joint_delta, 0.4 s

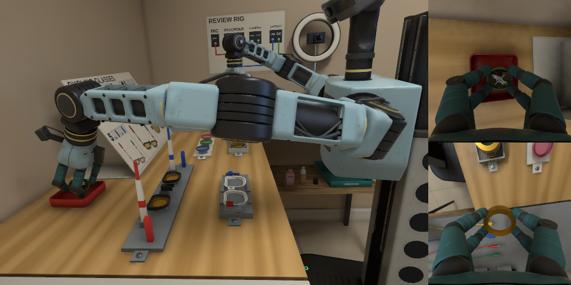R joints 118 51 -89 101 -67 109 -132, 434 -219 126, 0 0 -100, 100 9 0, 37, tips 19 -26 131, 19 27 131, -19 28 131, -19 -28 131. L joints 112 42 -115 52 -66 66 -73, 681 361 35, 42 -14 -90, 15 -96 22, 26, tips 19 21 130, 19 -21 131, -19 -21 131, -19 21 130. Torso joints 457. Base. Camera 211 766 290, 30 -90 -31, -95 -29 -6

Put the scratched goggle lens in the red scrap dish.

R500500500500500500500485t499511497i502480494m502480494r502520494 L496501500501500497500485t500497499i501507498m501505499r501493498 B500500500
